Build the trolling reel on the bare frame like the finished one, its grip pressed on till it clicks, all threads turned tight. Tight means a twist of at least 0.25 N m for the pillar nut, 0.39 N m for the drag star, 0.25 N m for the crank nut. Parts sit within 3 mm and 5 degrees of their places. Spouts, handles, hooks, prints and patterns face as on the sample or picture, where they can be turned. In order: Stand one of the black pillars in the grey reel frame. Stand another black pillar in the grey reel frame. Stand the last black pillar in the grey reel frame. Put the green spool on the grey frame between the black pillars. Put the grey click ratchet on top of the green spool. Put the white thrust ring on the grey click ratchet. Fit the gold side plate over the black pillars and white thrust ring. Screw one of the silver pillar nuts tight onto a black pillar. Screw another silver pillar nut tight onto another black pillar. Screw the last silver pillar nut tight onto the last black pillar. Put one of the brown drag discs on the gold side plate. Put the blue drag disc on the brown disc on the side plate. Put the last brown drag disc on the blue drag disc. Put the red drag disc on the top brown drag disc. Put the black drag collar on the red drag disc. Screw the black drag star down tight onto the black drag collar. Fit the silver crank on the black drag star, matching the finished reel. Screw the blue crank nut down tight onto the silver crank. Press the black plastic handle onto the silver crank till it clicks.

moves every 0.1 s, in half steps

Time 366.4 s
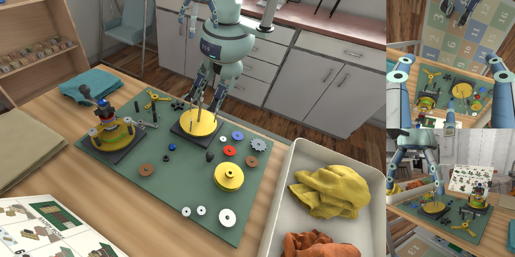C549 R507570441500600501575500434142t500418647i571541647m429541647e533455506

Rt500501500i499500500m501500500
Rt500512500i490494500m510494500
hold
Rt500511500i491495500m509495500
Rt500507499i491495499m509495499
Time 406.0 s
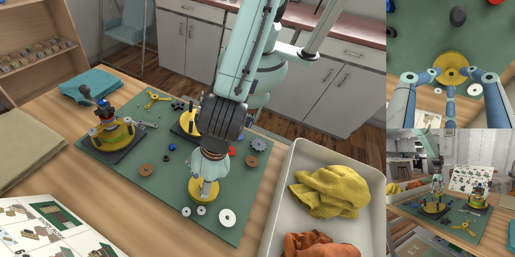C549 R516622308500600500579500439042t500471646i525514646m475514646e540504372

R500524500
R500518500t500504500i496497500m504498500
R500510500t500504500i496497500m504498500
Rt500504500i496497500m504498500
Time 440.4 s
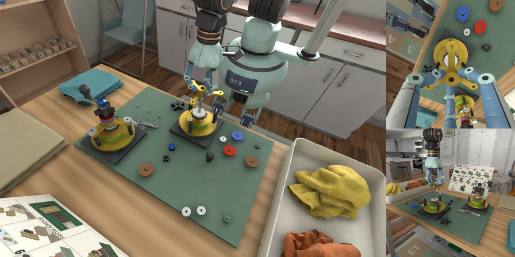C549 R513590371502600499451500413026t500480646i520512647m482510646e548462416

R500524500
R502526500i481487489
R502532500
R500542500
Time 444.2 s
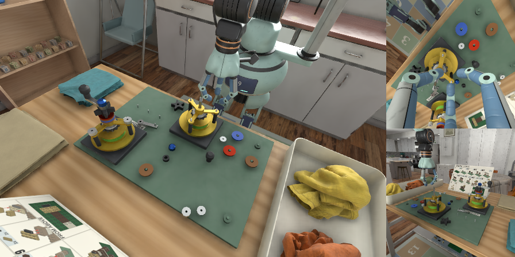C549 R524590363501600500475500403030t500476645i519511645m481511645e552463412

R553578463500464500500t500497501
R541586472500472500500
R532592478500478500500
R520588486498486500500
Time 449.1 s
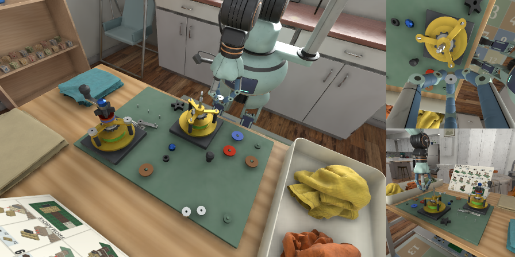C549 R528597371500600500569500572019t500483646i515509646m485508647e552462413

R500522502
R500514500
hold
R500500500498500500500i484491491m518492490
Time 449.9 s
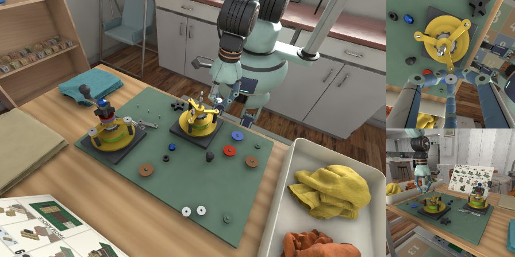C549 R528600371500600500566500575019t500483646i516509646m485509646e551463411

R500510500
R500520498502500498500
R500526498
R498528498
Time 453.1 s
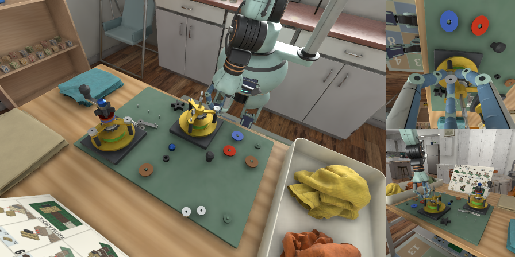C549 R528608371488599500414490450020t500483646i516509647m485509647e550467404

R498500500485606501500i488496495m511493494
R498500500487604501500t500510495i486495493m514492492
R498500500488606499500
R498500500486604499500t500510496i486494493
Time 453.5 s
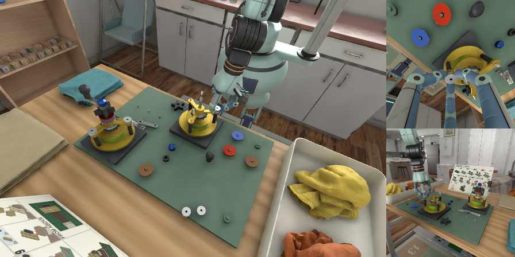C549 R528608371488599500405489528019t500483645i515509647m485508647e550467404

R498500500485600501500t500510496i485493492m515492492
R498500500489586502500t500512495i483492491m516491491
R498500500492566500500t500509496i487494494m512493494
R498500500495536505500t500503499i496498498m504498498
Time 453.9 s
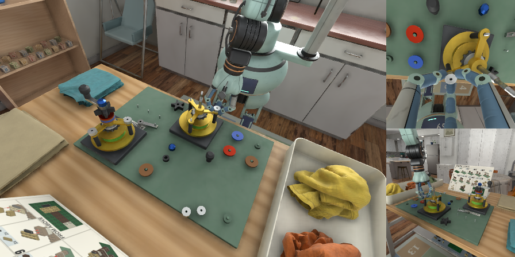C549 R528608371488599500441493581019t500483646i515509647m485508646e550467404

R498498500498512510500t500499500i501501500m499500500
R500498500499502512500t500497500i503502500m497502500
R500498500499500512500t500495500i504503500m496502500
R500500498t500493500i506503500m494504500
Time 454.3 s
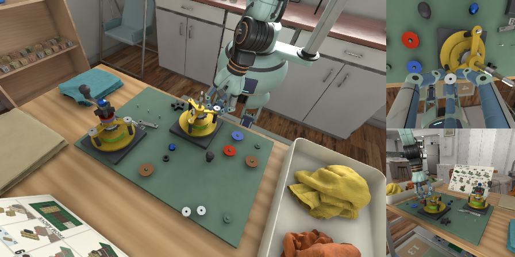C549 R528608371482598500447490584024t500480646i517510647m482509647e552467404

Rt500495500i504503500
Rt500498501m498502500
hold
hold
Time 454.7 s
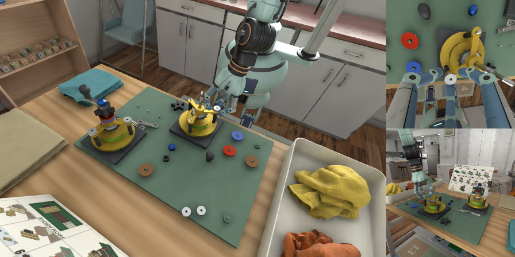C549 R528608370480598500447489584035t500475647i522513647m478513647e552467403

R500500500506472501500
R500500500514442501500
R500500502518420500500
R500500500520404501500
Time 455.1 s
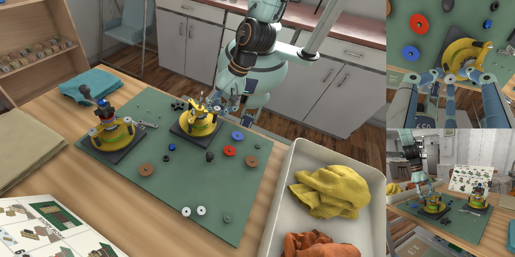C549 R528608371479598500414482549035t500475647i522513647m478513647e553467403

R500500500522396501500
R500500500524394501500
R500500500525394499500
R500500500523392499500
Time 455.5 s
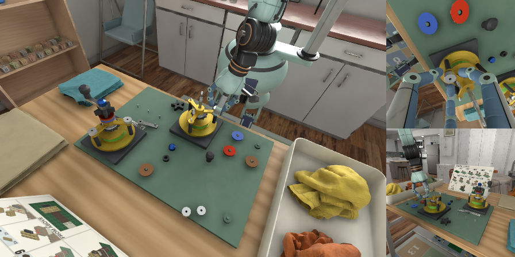C549 R528608371479598500407480468035t500475647i522513647m478513647e553467403

R500500500523394499500
R500500500522394501500
R500500500524392501500
R500500500524394501500
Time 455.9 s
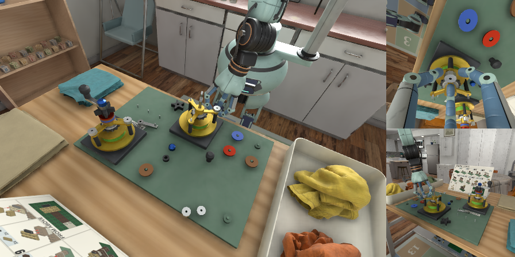C549 R528608371479598500451490413035t500475647i522513647m478513647e553467403

R500500500522396501500
R500500500523394499500
R500500500525394499500
R500500500524394501500
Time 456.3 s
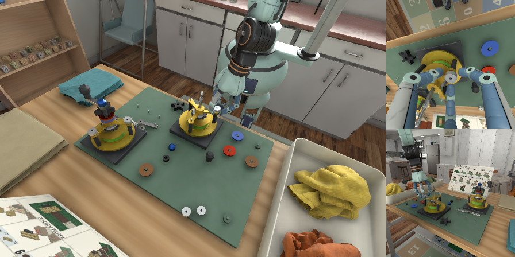C549 R528608371479598500538508408035t500475647i522513647m478513647e553467403

R500500500522392501500
R500500500522394501500
R500500500524392501500
R500500500524392501500
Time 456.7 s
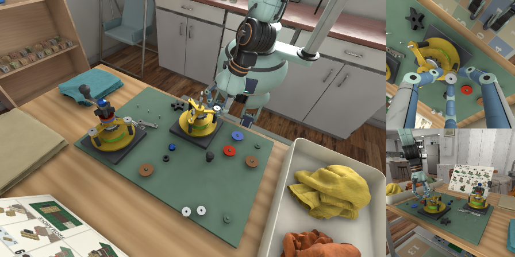C549 R528608371479598500592520467035t500475647i522513647m478513647e553467403

R500500500525394499500
R500500500523394499500
R500500500522392501500
R500500500522394501500
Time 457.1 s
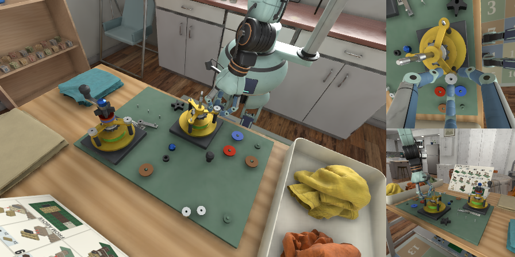C549 R528608371479598500587518546035t500475647i522513647m478513647e553467403

R498500500521394497500
R498500500520398492500t500506500i495497500m504497500
R498498500517410489500
R500500500513428489500t500506500i495497500m505497500
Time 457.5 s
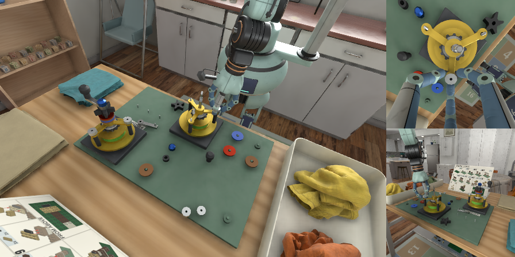C549 R528608370486599500536505593026t500480647i518511647m481511647e551467404

R498502500506458493500t500502499i498498499m502499499
R500502500501486496500t500507497i492495496m508496496
R500502500496522499500t500511495i486492493m514492493
R500500500494552501500m513493494
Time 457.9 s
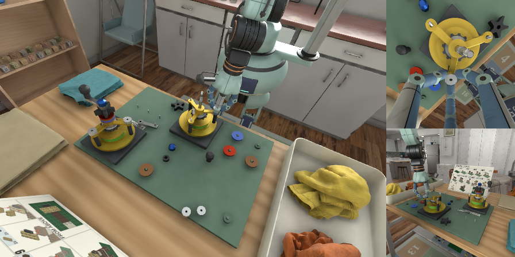C549 R528609371488599500537505593020t500483646i516509646m484509646e550467404

R500500500490578500500t500514494i482490490m518490491
R500500500488598499500i482491490m516490491
R500500500488608499500i481491490m516489491
R500500500487606501500t500514492i480491489m516488490
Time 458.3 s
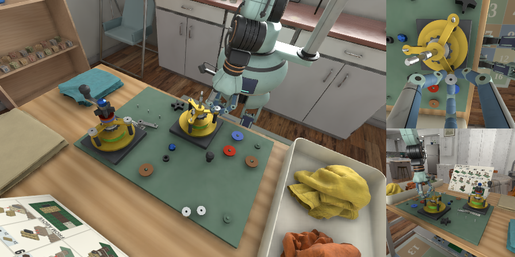C549 R528609371488599500589511543019t500484646i516508646m485510645e550467404

R500500500485610501500
R500500500486608499500t500514493i481492490
R498500500486608499500m515489491
R498500500485608501500t500515492i480492489m517488489
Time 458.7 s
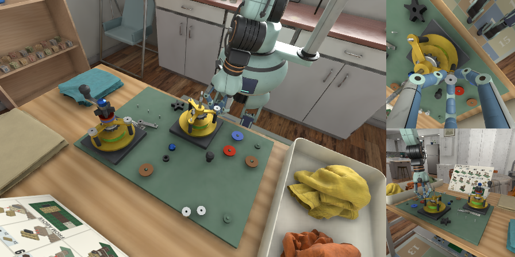C549 R528609371488599500593511464019t500484646i516508645m485509646e550467404

R500500498485608501500
R498500498485610501500
R498500498486610499500t500516492
R498500498486608499500i479491489m519487488
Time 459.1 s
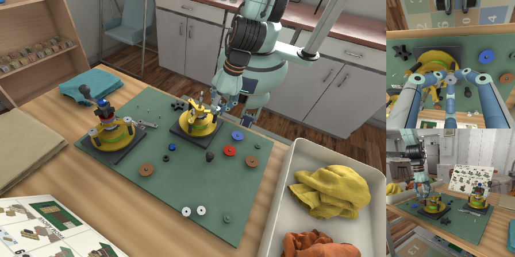C549 R528609371488599501535505407019t500484646i515508645m484509646e550467404

R498498498485608501500t500517491m520486487
R498498498485608501500
R497500497485610501500
R496500499485606501500t500516492i480491489m519487487
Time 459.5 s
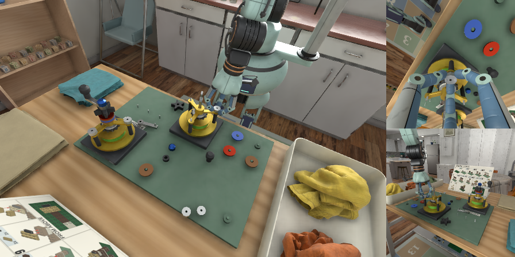C549 R528609371488599501456495410019t500484646i515508645m484509646e550467404

R496500499485608501500
R496500499485610501500
R496500499485608501500t500515493i480492490m518487488
R496500499485610501500
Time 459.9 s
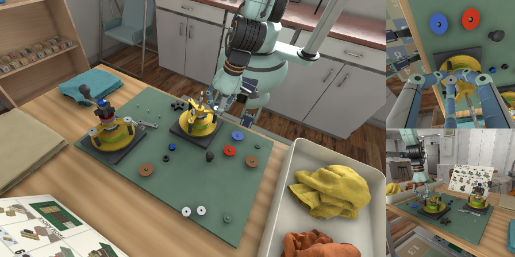C549 R528609371488599500405489472019t500484646i515509646m484509646e550467404

R496500499485608501500
R496500499487608501500t500514493i481492490
R496500501487608501500i482492490m517488489
R498500502485606501500t500513494i483492491m517489490
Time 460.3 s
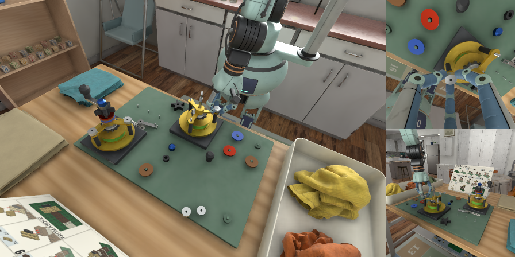C549 R528609370488599500415490552019t500484646i515509646m484508646e550467404

R498500502487594501500m516490490
R498500502492572500500t500510495i487494493m513492492
R498498502495540505500t500504498i495498497m505497497
R500498502498514510500t500499500i500501500m499500500
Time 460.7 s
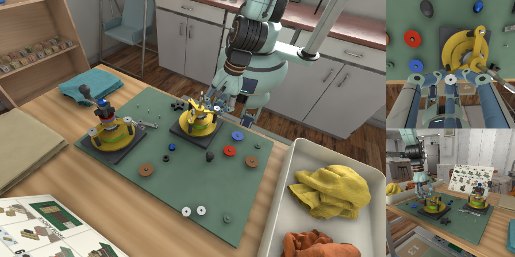C549 R528609371486599500446492584020t500482646i515509646m483508646e551467404

R500498500501502513500t500498500i502502500m498501500
R500498500501500513500t500496500i504503500m496502500
Rt500494500i506503500m496503500
Rt500494500i505502500m497503500
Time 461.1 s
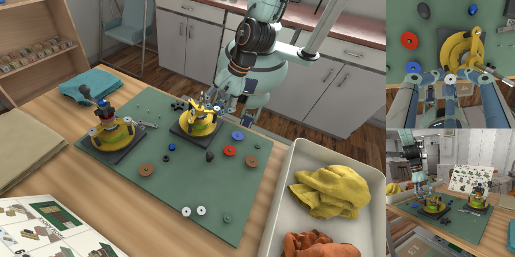C549 R528608371480598500447489584030t500477646i520512646m479511646e552467403

Rt500496500
hold
hold
hold
R500500500506472501500
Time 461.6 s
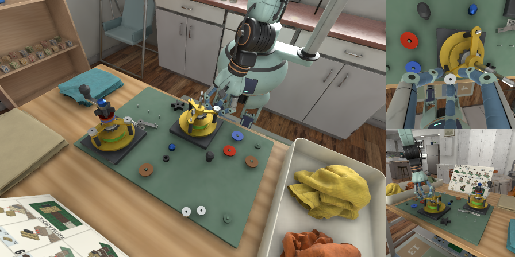C549 R528608371480598500445488582035t500475646i522513646m478512646e552467403

R500500500512442501500
R500500500518420500500
R500500500520402501500
R500500500522394501500
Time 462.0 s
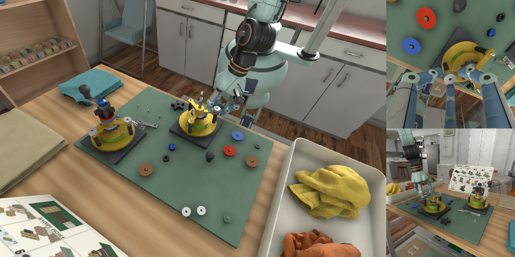C549 R528608371479598500407480530035t500475646i522513646m478512646e553467403

R500500500525392499500
R500500500525394499500
R500500500522394501500
R500500500522394501500
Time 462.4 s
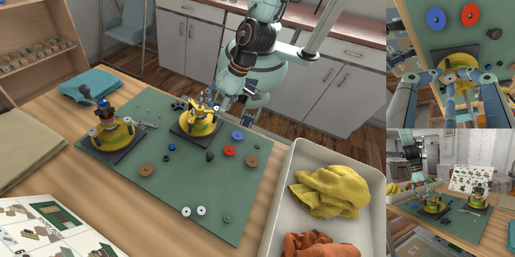C549 R528608371479598500415482450035t500475646i522513646m478512646e553467403

R500500500525392499500
R500500500525394499500
R500500500522394501500
R500500500522394501500
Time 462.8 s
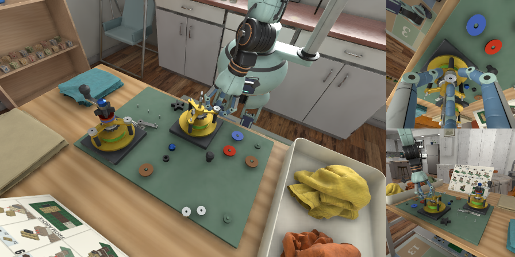C549 R528608371479598500479495402035t500475646i522513646m478512646e553467403

R500500500525392499500
R500500500525394499500
R500500500522394501500
R500500500522392501500
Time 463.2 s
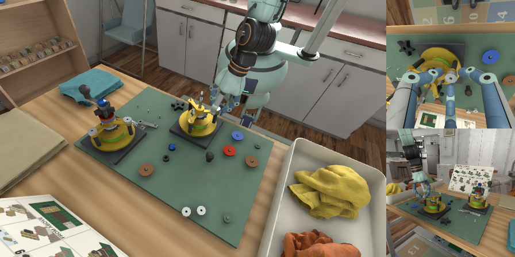C549 R528608371479598500556512418035t500475646i522513646m478512646e552467403

R500500500522394501500
R500500500524394501500
R500500500524396501500
R500500500525394499500
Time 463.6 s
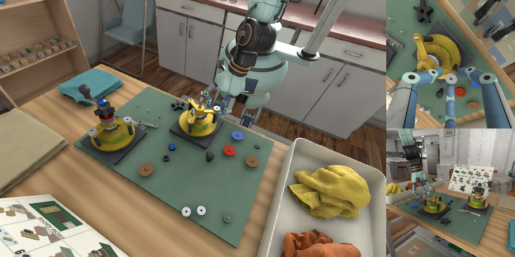C549 R528608371479598500597521487035t500475646i522513646m478512646e553467403

R500500500523392499500
R500500500522394501500
R500500500522394501500
R500500500521394497500
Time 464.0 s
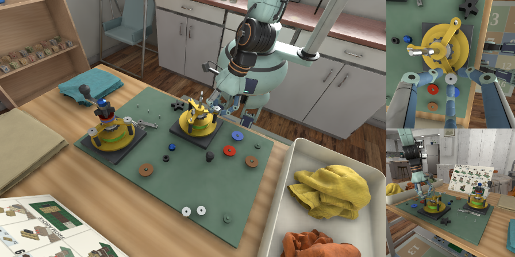C549 R528608371480598500575515564035t500475646i522513646m478512646e552467403

R498500500520400492500t500503500i496498500m504498500
R498500500517412489500
R500500500511428488500t500503500i496498500
R498500500506458493500t500503501i496498500m504498500
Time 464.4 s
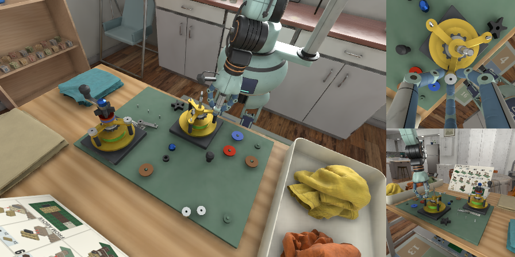C549 R528608371487599500527503596027t500478646i518511646m481511646e551467404

R498502500t500503501i497498500m504498500
R500502500498522500500t500504500m500501500
R500502500494552499500t500502499i497498499m504498499
R500502500490580500500t500509495i487493493m513492493
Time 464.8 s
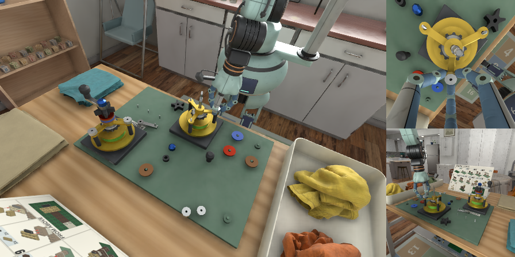C549 R528609371488599500542505590023t500481646i517509647m483511647e550467404

R500500500487598501500t500512493i482490489m518488489
R500500500485606501500t500515492i479489486m521486486
R500500498486606499500t500518490i474487483m525484483
R498498498486608499500t500523486i469485476m530481476
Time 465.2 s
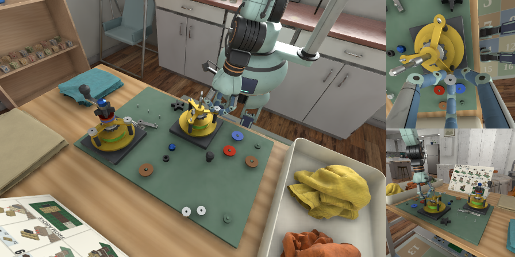C549 R528609371488599500593511534019t500483645i516506645m486510645e550467404

R498498498485608501500t500525485i467485475m530480475
R498498500485610501500t500524485
R498498500486608499500m529478475
R498498498486610499500
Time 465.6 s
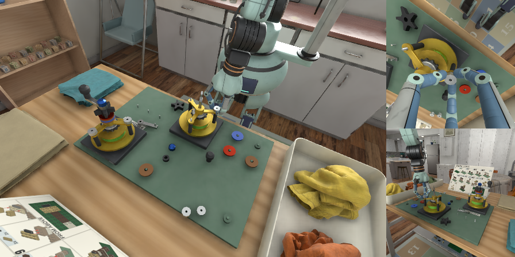C549 R528609371488599500583510446018t500483644i516505644m487511645e550467404

R498498498485610501500
R498498500485610501500t500525485i465486475m529477475
R498498500485606501500
R498498500485608501500
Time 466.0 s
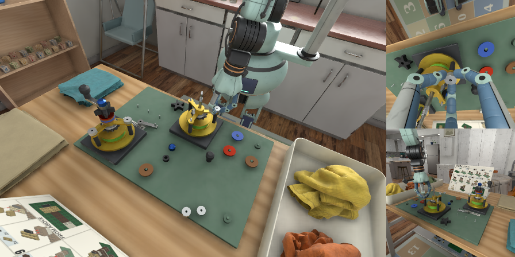C549 R528609371488599500516502401018t500484644i515506644m486510646e550467404

R498498500485608501500t500524485i466487476m529477473
R496498499485608501500t500523486i467487477m529478474
R496498499485608501500
R496498499485610501500
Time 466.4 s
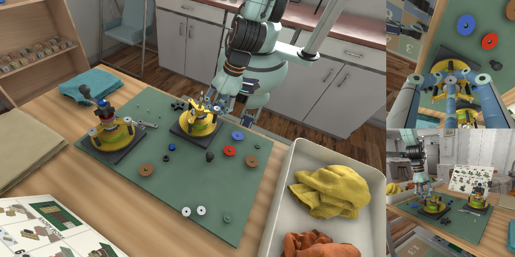C549 R528609371488599500438493422018t500484644i515507645m485510646e550467403

R496498499485610501500
R496498499485608501500m531478473
R496498499485608501500
R498498502485608501500
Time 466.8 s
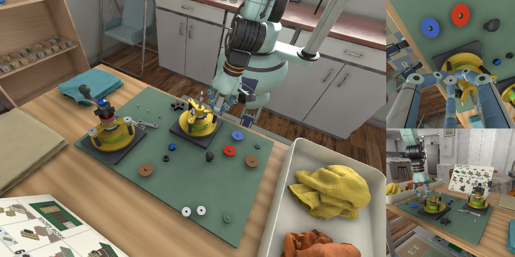C549 R528609370488599500401489492018t500484644i514508645m485509646e550467403

R498498502487608501500
R498498502487610501500
R498498502487606501500t500521488i468485476m531479473
R498498502487590501500
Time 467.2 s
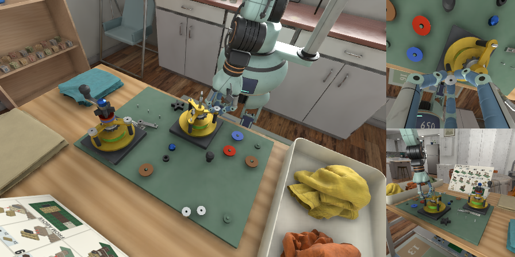C549 R528609370488599500426491567018t500484644i514508645m485510646e550467403

R498498502491572502500t500517491i474488482m525483480
R500498502495542505500t500507497i489495495m511493494
R500496502498516510500t500499500i501501500m499500500
R502496502499502512500t500497500i502502500m498501500
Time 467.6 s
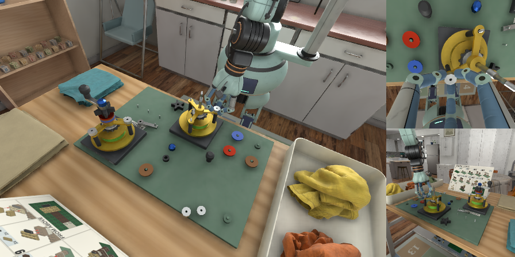C549 R528609371484599500447491584021t500482645i516508646m484510646e551467403

R502498500499498512500t500497499i503503499m497502500
R500498500500498508500m498501500
Rt500499500i501501500
Ri503502501m497501500
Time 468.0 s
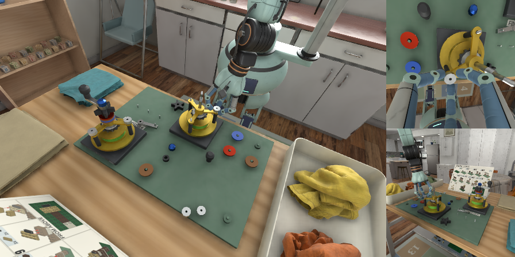C549 R528608371479598500446489584026t500479644i518510645m482512646e552467403

Rt500498502
Rt500497502
Rt500497502
R500500500500498500500i501501500m499500500
R500500500506476501500
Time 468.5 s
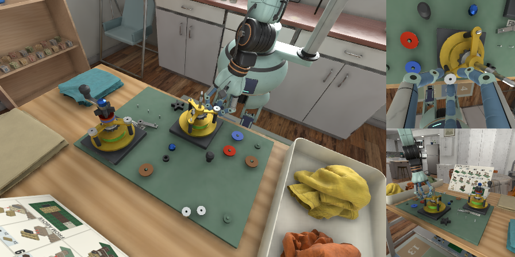C549 R528608371479598500446489583032t500476646i521512646m479512646e552467403

R500500500512448501500t500499500
R500500500516422500500
R500500500521404499500
R500500500522396501500
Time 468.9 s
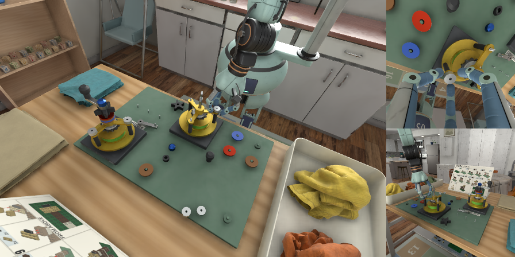C549 R528608371480598500411481541033t500475646i521512646m479512646e552467403

R500500500522394501500
R500500500524392501500
R500500500524394501500
R500500500525392499500
